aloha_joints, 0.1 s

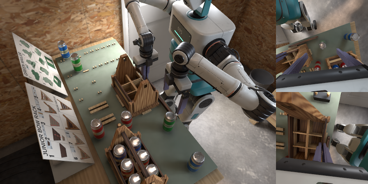R joints 115 6 -110 107 -69 68 172, 339 28 136, 0 1 -100, -98 -19 0, 7. L joints 130 73 -100 124 -64 107 -126, 319 314 276, 0 0 -100, 0 100 0, 128. Torso joints 389. Base. Camera 631 749 967, -20 -59 -78, -95 32 0
[2.261, 1.278, -1.739, 2.162, -1.122, 1.863, -2.205, 1.00, 2.012, 0.109, -1.912, 1.868, -1.203, 1.182, 2.994, 0.05, 0.389, 0.000, 0.000, 0.000]

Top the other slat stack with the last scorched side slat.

[2.260, 1.278, -1.740, 2.161, -1.123, 1.862, -2.206, 1.00, 2.001, 0.098, -1.931, 1.873, -1.228, 1.162, 3.011, 0.00, 0.389, 0.000, 0.000, 0.000]
